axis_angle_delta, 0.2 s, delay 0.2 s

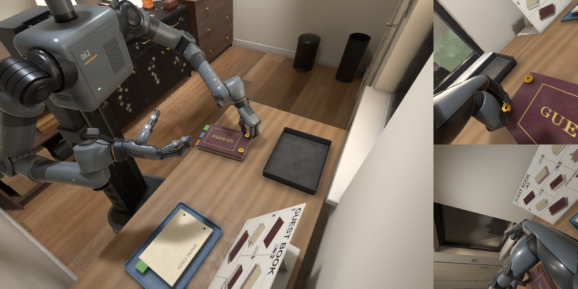R 429 -170 364, 41 89 21, 87 -31 -38, 96, tips 17 -13 122, 29 106 123, 6 107 125, -18 107 121. L 583 164 49, -3 -1 -100, -87 49 2, 14, tips 16 -33 123, 25 -64 125, 6 -62 124, -13 -42 57. Camera 712 -590 812, -23 64 -73, 95 29 -5

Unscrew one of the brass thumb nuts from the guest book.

right position: 0.0 -0.1 0.0
left position: 0.1 -0.2 0.1; rotation: 0.01 0.01 1.00 46.3; gripper: 0.0; thumb: 0.7 -3.1 -1.4; index: -0.2 1.8 -0.7; middle: 0.0 1.5 -0.7; ring: 0.0 -0.1 -0.1
